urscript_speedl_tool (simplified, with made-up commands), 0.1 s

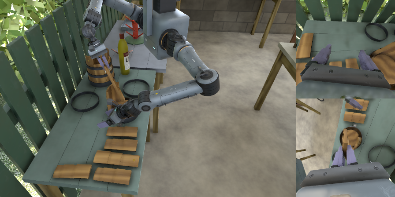R -242 632 991, 38 89 -25, -90 29 -34, 13. L -237 801 746, -78 59 20, 29 5 96, 87. Base. Camera 970, 0 66 75, 100 1 0

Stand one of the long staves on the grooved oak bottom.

right: speedl(in_tool([-0.051, -0.150, 0.022, -0.15, -0.28, -0.62]), a=5)
right: rq_move(255)
left: speedl(in_tool([-0.018, -0.181, 0.068, 0.10, -0.12, -0.14]), a=5)
left: rq_move(20)
set_base([0.000, 0.000, 0.00])
